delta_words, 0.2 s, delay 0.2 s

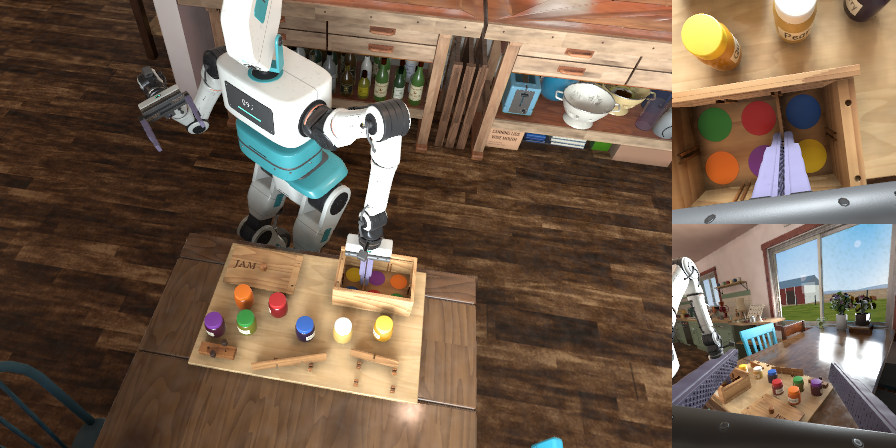R -427 949 1068, 50 7 -86, -84 25 -48, 128. L 116 1269 786, -2 99 -14, -99 0 17, 3. Base. Camera 1325, 2 79 62, 100 -2 0

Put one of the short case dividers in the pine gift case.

R right 0 L down 1 tipaway 0 open 15 B500500500
